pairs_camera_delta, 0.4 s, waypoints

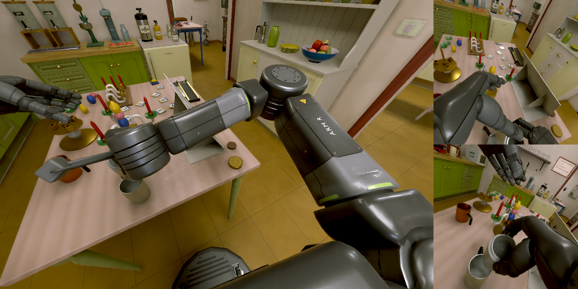R -260 39 394, -39 56 73, -51 -79 33, 58, tips 15 9 125, 23 82 125, 6 82 125, -10 43 56, -22 42 51. L -334 -86 328, 71 22 67, 46 57 -67, 96, tips 15 12 123, 21 -106 124, 4 -106 125, -13 -107 122, -28 -104 102. Base. Camera 541, 1 -69 -72

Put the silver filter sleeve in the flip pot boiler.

R: position x=-13 y=+34 z=+1 grip=-15 thumb thumb_x=+2 thumb_y=+33 thumb_z=-6 index index_x=-1 index_y=-16 index_z=-2 middle middle_x=+1 middle_y=-17 middle_z=-4 ring ring_x=+0 ring_y=+0 ring_z=+0 little little_x=+0 little_y=+0 little_z=+0 | L: position x=-1 y=+0 z=+0 | base forward=+0 left=+0 turn_left=+0.0
